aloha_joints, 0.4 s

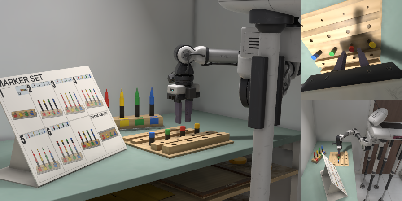R joints 74 97 -80 130 -78 93 -123, 597 -50 77, -1 1 -100, -1 -100 -1, 34. Torso joints 565. Base. Camera -597 1136 429, 74 -65 -17, -66 -76 1
[1.292, 1.692, -1.402, 2.265, -1.360, 1.615, -2.145, 0.31, 0.565, 0.000, 0.000, 0.000]

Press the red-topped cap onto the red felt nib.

[1.288, 1.663, -1.467, 2.281, -1.423, 1.583, -2.134, 0.31, 0.565, 0.000, 0.000, 0.000]
